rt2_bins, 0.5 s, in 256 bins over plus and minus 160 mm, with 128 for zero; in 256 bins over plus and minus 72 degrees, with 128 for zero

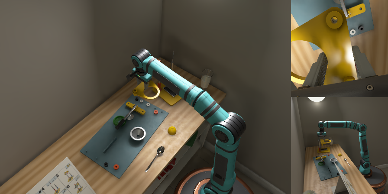R 687 180 262, 5 -4 -100, 94 33 3, 45. Base. Camera -181 640 1347, 56 -31 -77, -49 -87 0

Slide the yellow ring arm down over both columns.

0 160 31 174 130 130 122 181 128 128 128
